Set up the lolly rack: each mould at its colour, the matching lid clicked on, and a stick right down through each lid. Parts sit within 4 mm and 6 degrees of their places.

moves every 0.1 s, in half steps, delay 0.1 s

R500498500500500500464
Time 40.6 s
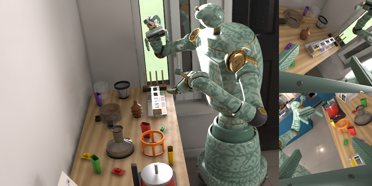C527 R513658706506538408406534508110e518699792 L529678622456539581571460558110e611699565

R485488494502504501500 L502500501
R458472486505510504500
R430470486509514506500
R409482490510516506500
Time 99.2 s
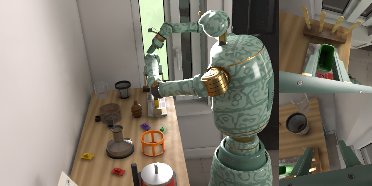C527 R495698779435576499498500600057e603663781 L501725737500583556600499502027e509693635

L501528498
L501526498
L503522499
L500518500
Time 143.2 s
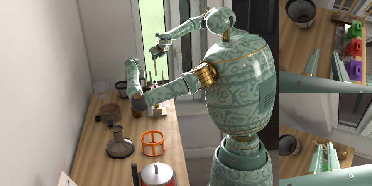C527 R505694749462575554582500558009e590641752 L476713704501579561600500498027e485689602

R500466461499464497500
R501470460501464498500
R500476455498464499500
R501478453498462499500
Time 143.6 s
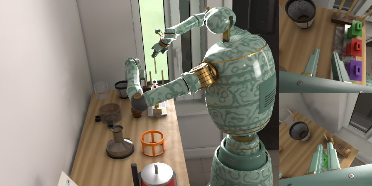C527 R505688741450575543565499576009e594639754 L476713704501579561600500498027e485689602

R504484452498462499500
R505488448498464499500
R505494448499464497500
R504498446501462498500
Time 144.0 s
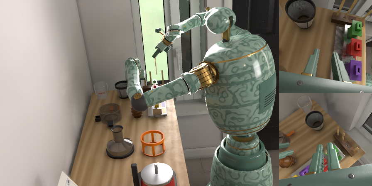C527 R505684731441576527541500591009e597639757 L476713704501579561600500498027e485689602

R504504446500462500500
R505510448498464499500
R507514449498464499500
R505522450499464497500
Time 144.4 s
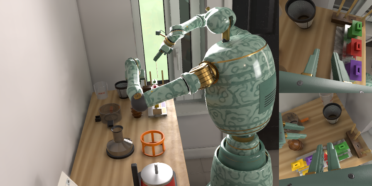C527 R506685719436576509514500599009e598642759 L476713704501579561600500498027e485689602

R500534455500474500500
R498542463500486500500
R498528478
hold
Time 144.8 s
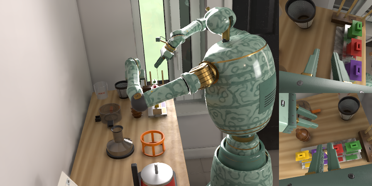C527 R506693710436577498497500600009e596648760 L476713704501579561600500498027e485689602

R503500499
hold
hold
hold
R480502522
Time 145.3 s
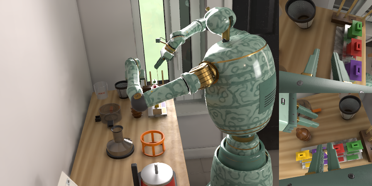C527 R506693710436577499497500600009e595648760 L476713704501579561600500498027e485689602

R464506542
R472512534498500499500
R487514516
R496514505
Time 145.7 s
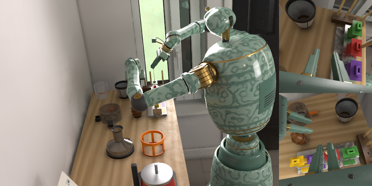C527 R501695716436577498497501600009e594651760 L476713704501579561600500498027e485689602

R499520502
hold
hold
hold
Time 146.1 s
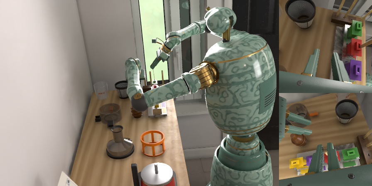C527 R500695716435576498497501600010e595652761 L476713704501579561600500498027e485689602

hold
R502506501
R502496501
R500494500
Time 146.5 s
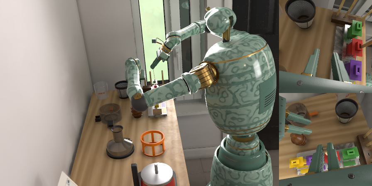C527 R500696716435576498497501600009e594652761 L476713704501579561600500498027e485689602

hold
hold
hold
R502494501501500503500
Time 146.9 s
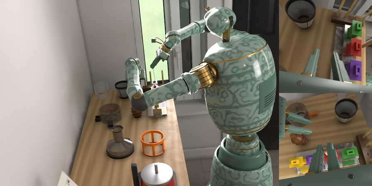C527 R500695716436577498498501600009e594651760 L476713704501579561600500498027e484689602

R502492501500500506500
R503494499500502511500
R503498499501502513500
hold
